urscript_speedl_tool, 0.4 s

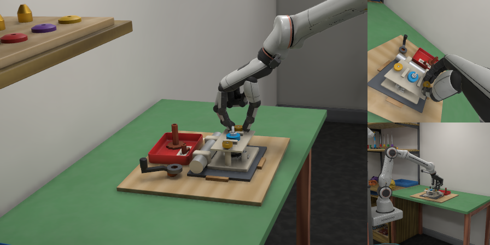R 121 556 1492, 0 100 -1, -94 0 33, 21, tips 22 48 177, 34 87 178, 9 92 178, -14 57 93, -30 55 85. Base. Camera 659, -2 34 94, 100 6 0

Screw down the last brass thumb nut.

speedl(in_tool([0.001, -0.001, 0.003, 0.01, 0.00, 0.26]), a=5)
rq_move(254)
set_thumb([0.008, 0.056, -0.023])
set_index([-0.002, -0.027, -0.008])
set_middle([-0.001, -0.026, -0.009])
set_ring([0.000, 0.000, -0.014])
set_little([0.003, 0.003, -0.016])
set_base([0.000, 0.000, 0.000])
